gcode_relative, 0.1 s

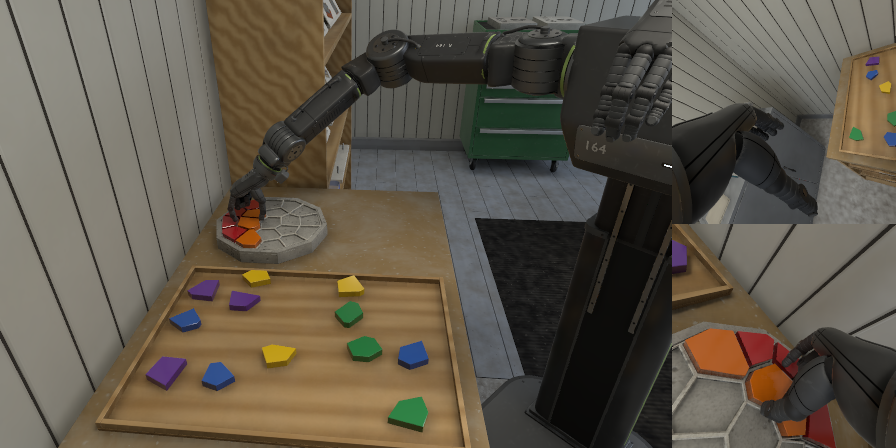R 478 -650 54, 0 -2 -100, 81 -59 1, 32, tips 12 9 104, 12 69 105, 6 38 53, -9 36 47, -18 35 43. L 409 43 440, 0 0 -100, -100 0 0, 81, tips 13 10 103, 18 -89 104, 3 -90 105, -11 -90 102, -24 -88 86. Base. Camera 925 204 586, -55 -66 -51, -76 65 -1

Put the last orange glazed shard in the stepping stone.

T1 G91 G1 X-0.7 Y1.8 Z4.0 A0.0 B0.0 C1.5 S39.9
T1 M100 (thumb) 0.0 -6.5 0.0
T1 M100 (index) 0.0 6.4 0.0
T1 M100 (middle) 0.0 -0.2 3.0
T1 M100 (ring) 0.3 -1.4 2.2
T1 M100 (little) -0.3 -1.0 3.1
